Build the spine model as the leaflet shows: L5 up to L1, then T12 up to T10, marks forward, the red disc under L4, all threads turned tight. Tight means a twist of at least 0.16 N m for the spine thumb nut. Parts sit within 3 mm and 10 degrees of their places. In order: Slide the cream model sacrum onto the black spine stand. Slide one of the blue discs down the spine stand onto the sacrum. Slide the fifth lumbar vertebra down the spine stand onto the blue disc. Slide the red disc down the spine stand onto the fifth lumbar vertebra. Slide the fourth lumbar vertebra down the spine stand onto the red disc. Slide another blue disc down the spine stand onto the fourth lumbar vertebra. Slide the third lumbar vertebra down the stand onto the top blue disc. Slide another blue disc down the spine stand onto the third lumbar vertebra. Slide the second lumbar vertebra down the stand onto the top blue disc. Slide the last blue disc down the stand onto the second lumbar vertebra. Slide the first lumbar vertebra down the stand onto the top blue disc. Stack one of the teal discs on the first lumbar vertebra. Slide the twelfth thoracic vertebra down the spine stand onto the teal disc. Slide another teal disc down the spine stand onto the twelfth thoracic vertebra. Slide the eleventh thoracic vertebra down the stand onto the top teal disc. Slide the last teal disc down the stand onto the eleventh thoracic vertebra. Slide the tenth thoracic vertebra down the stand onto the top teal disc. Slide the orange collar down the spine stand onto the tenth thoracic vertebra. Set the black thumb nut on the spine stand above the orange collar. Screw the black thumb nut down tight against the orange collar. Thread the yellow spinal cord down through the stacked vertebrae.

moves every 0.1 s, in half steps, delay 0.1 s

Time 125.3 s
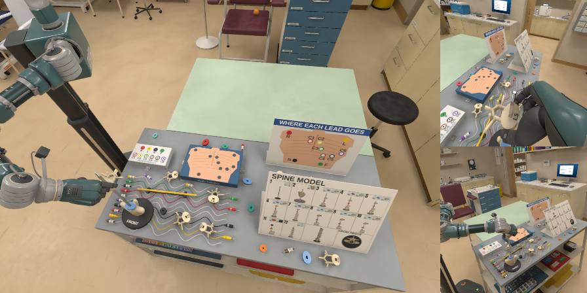C554 R394669332509587549598500482030t515515624i515576625m506545563r490543556l478541551e303621363

R500614500e519564497
R502614501
R502612501
R502598501
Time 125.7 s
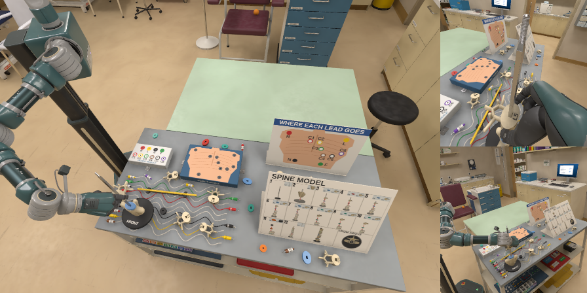C554 R394693332509586549598500482030t516515624i515576625m506545563r490543556l478541551e306632363

R499580502e521550502
R499554502
R499530502
R500510500
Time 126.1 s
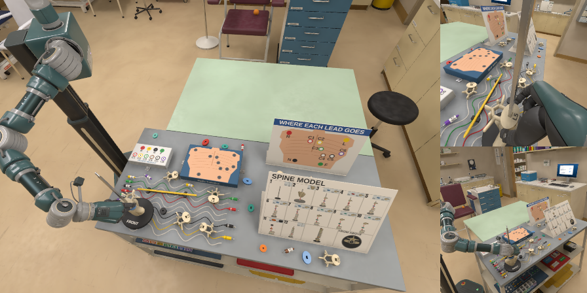C554 R394710332509587549598500482030t516515625i515576625m506545563r490543556l478541551e310641363

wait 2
R501498503t499521496i502481496
Rt500510499i501491499
Rt500499500i500501500
R501496503t500499500
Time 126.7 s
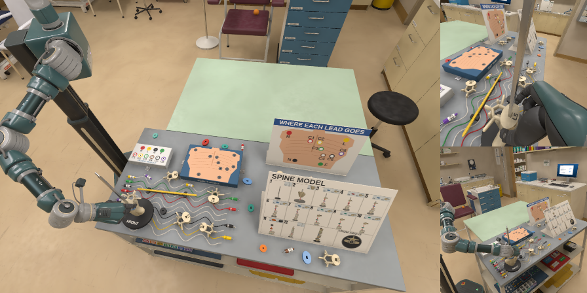C554 R394712332509587549598500482031t517515625i515576625m506545563r490543556l478541551e310642363

R501490503t500498500i500501500
R501482503t500498500i500501500
R499472497t500497500i500504500
R496464488t499496500i500506500m500499505r500498504l500499501
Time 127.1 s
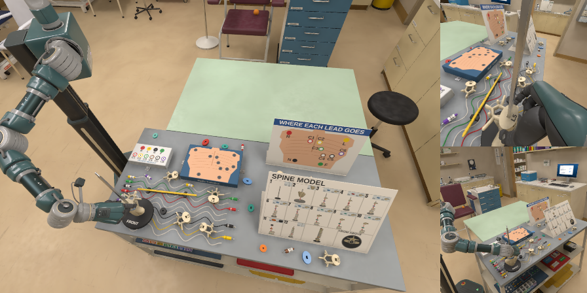C554 R394710332509587549598500482034t517512625i515578625m506545563r490543556l478541551e310641363

R494460472t499498500m500499506l501498505
R494460457t499499500m500500506r500498507l500499504
R492464449t499500500m500500506r500500504
R492472451m500500505r500500503l500500502
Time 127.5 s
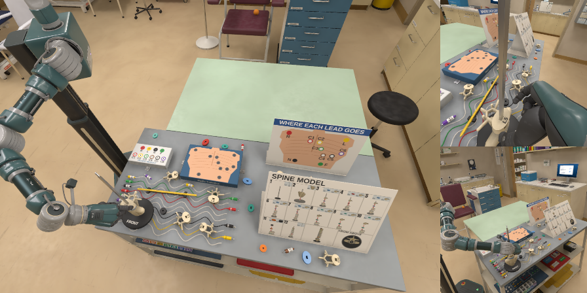C554 R393703326509587549598500482040t516509625i515584625m506544569r490541561l478540555e311637361

R493480463r500500502
R496488477m500500502r500500502
R499494493500500500500r500500502l500500502
R500498500
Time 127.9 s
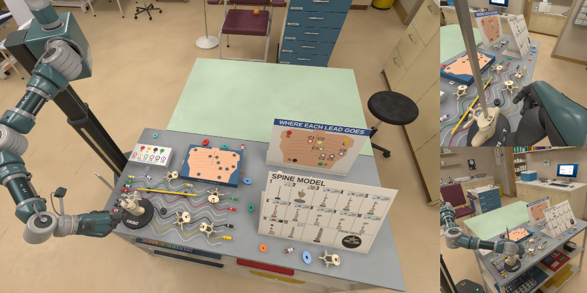C554 R392698317509587549598500482040t515509625i515584625m506544574r490541564l478540557e316636359

Rr500499501
Rl501500501
hold
Rt500498500i500504500
R500498504t500491501i500511501
Rt500484500i500517500
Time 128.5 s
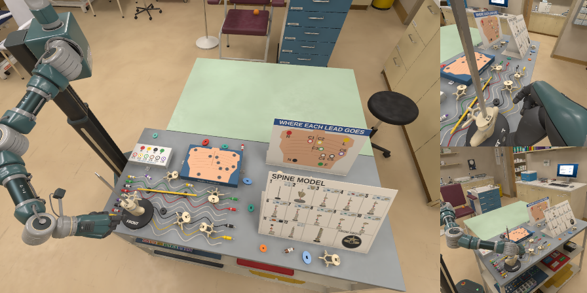C554 R391698317509587549598500482041t515509625i515585625m506544574r490540566l479540559e317636359

Rt500483498i500516498
Rt500488498
hold
hold
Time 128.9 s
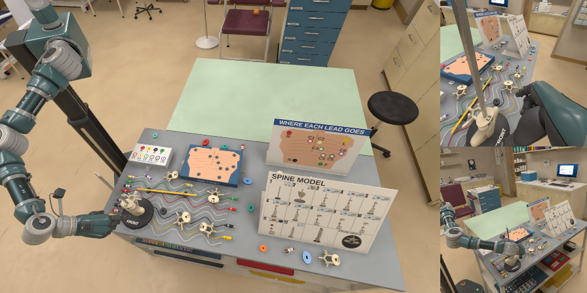C554 R391698317509587549598500482069t515490624i515605624m506544574r490540566l479540559e317636359

hold
R501488503t500507502i500498501e507506499
R501474503t500512502i500492502
R502456505t500514501i500489501
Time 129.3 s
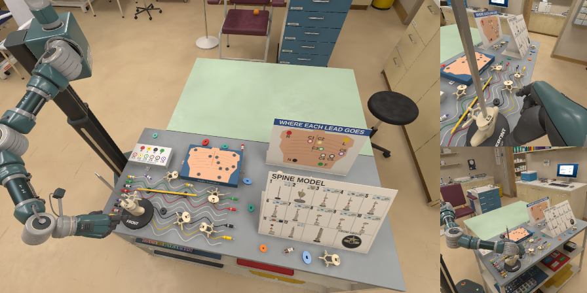C554 R391698317509587549598500482070t515489623i515605624m506544574r490540566l479540559e316636359

R502438505i500487499
R500416504i500489494
R500400504t500502497i500495496e494458498
R500388504t500502496i500498496e496458499
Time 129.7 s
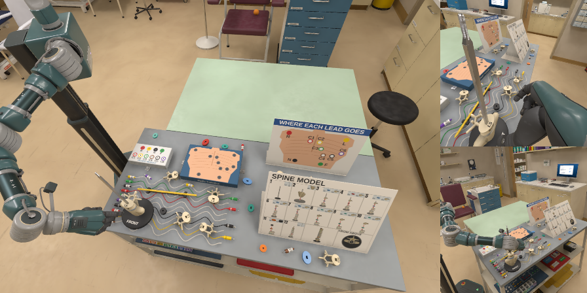C554 R391686317509587549598500482047t516504625i515588623m506544574r490540566l479540559e314630359

R502380505t500504498i500499500l500499500
R502378505t500507501i501493500m500500498r500501499l500500499
R501378507t500500498i500500499m500499500r500501500l500500501
R501384507t500501500i500499499l500500501e512458498
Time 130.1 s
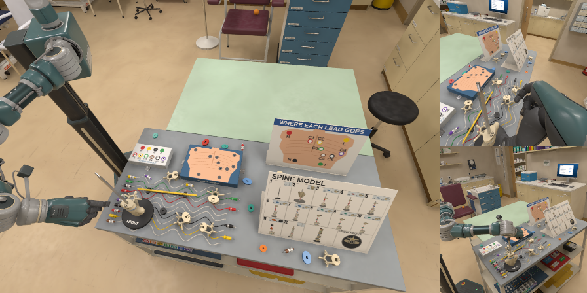C554 R391662317509587548598500482041t516508622i515584621m506544574r490540566l479539559e312619359

R502392505t500505500i500496499m500500498r500500498l500500499
R501410503t499499497i500503500m500501500r500499500l501500500
R500428504t498497497
R502448505m500500502l500500501
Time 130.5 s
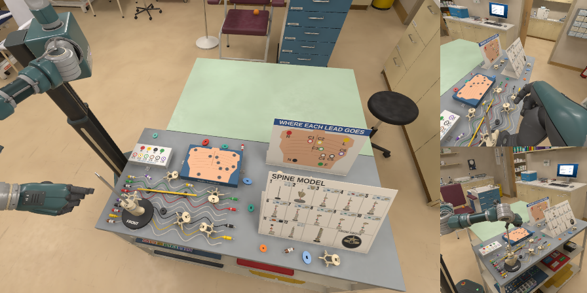C554 R391640317509587548598500481036t516511621i516582619m506544573r490540565l479539559e313610360

R502466505t500498499
R502484505t500500499
hold
R501498503t501500500
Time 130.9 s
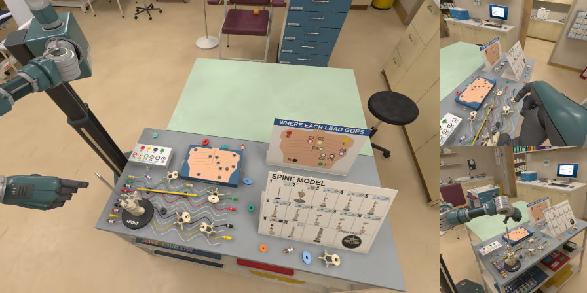C554 R391632317509587549598500482043t514507619i515587620m506544574r490540566l479539560e314606360

hold
B500500501
B500500511
B500500528
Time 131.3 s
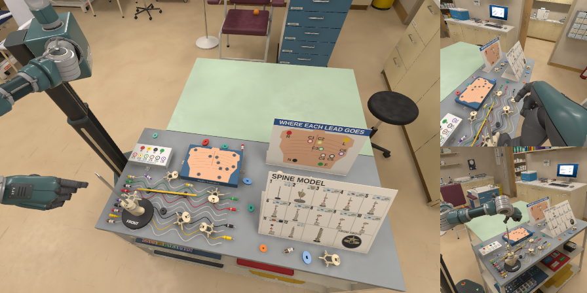C554 R391632317509587549598500482043t515507619i515587620m506544575r490540566l479539560e314606360

B500500547
B500500558
B501500558
B501500546
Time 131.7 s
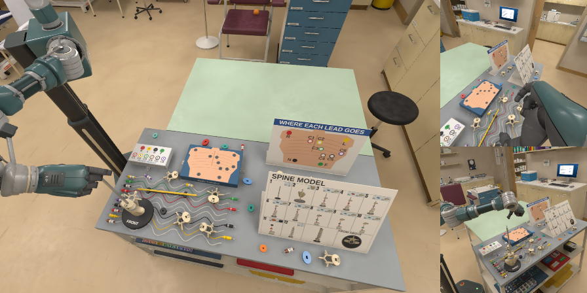C554 R408632326504587550600500493043t515507619i515587620m506544575r490540566l479539560e327606360

B500501527
hold
hold
hold
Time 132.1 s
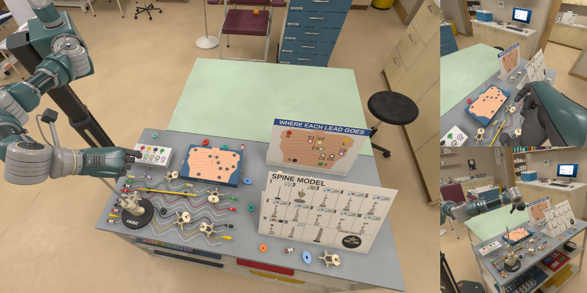C554 R422632336499587549600500502043t515507619i515587620m506544575r490540566l479539560e337606362

hold
hold
hold
hold
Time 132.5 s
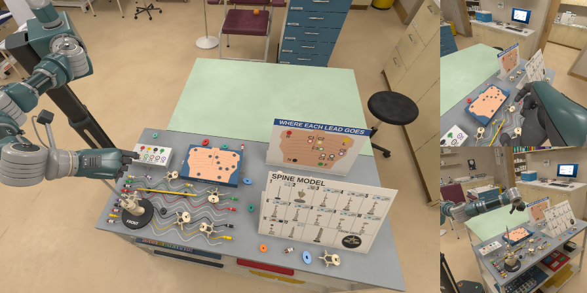C554 R421632335499587550600500502043t515507619i515587620m506544575r490540566l479539560e337606362

hold
R502506512499494502500
R505516519499488504500
R509530532498478506500
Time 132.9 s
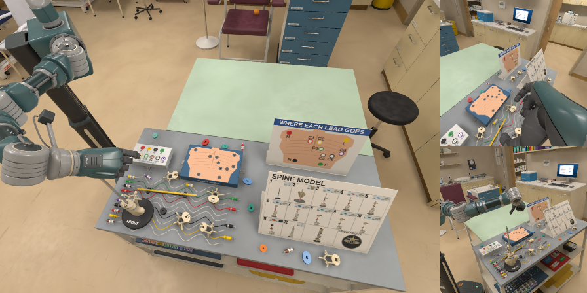C554 R421633336497587549600501504043t515507619i515587620m506544575r490540566l479539560e337606362

R509542542497468507500
R512556556496458509500
R514568568496450511500
R516582578493440512500
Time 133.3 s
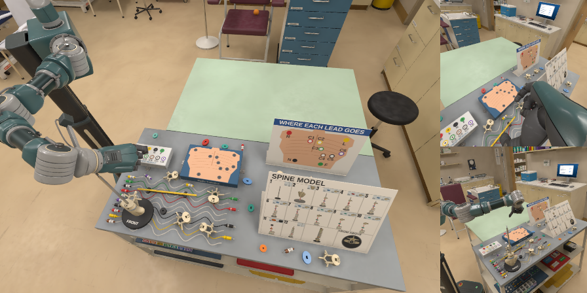C554 R422642345481587545596506528043t515507619i515587620m506544575r490540566l479539560e342608361

R517590587490434513500e564524496
R517592593487430512500e568522497
R516592595487430510500e571518501
R514590594486430507500e569514504
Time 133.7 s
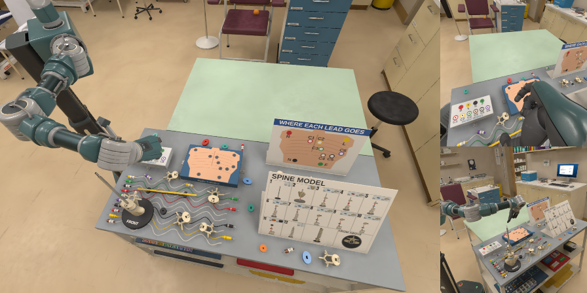C554 R424661361457587524572517568043t515507619i515587620m506544575r490540566l479539560e353612360

R511586595487430506500e571516507
R511580595490428503500
R512574598493428501500
R514568598496430499500
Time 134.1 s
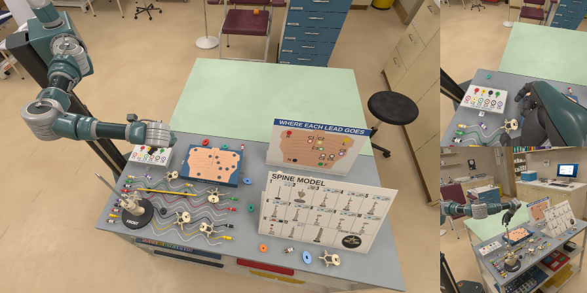C554 R426678379449586492529525592043t515507619i515587620m506544575r490540566l479539560e366614362

R514560600499430497500
R512554600501430498500
R512548598503428499500
R515546592503428499500
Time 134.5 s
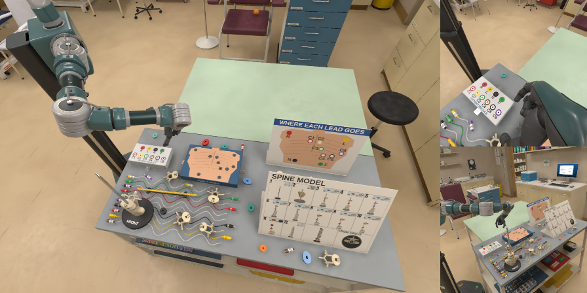C554 R430691398460586468481526595043t515507619i515587620m506544575r490540566l479539560e382618366

R517544587501428498500
R518540578499430497500
R521538571497430497500
R523536561494430498500
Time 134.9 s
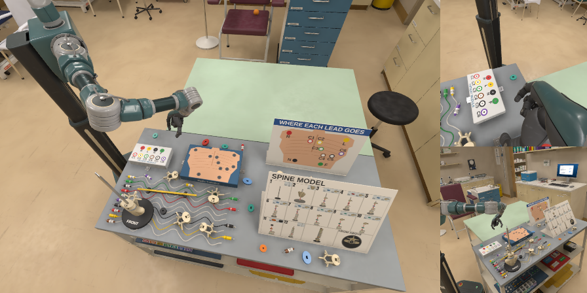C554 R436701416484586452433526569043t515507619i515587620m506544575r490540566l479539560e403625379

R527538552496430499500e564522560
R533538541498432499500
R540540535499432502500
R543544528499432508500
